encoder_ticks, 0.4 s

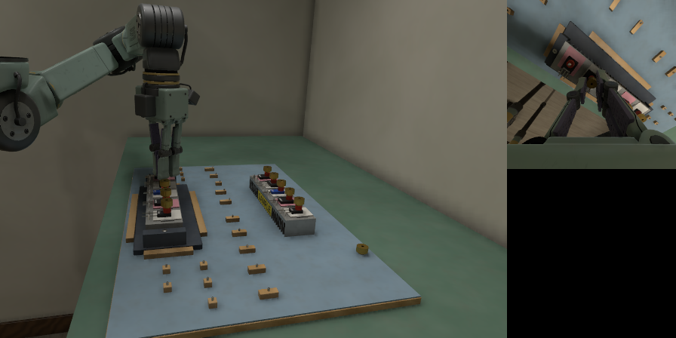R joints -38 109 65 134 60 93 -118, 471 -174 90, 0 0 -100, 29 -96 0, 16. Torso joints 570. Base. Camera 214 -783 292, 58 76 -29, 80 -60 5
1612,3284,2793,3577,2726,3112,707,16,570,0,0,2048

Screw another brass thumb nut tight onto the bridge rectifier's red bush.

1640,3227,2775,3575,2747,3166,1111,10,569,0,0,2048
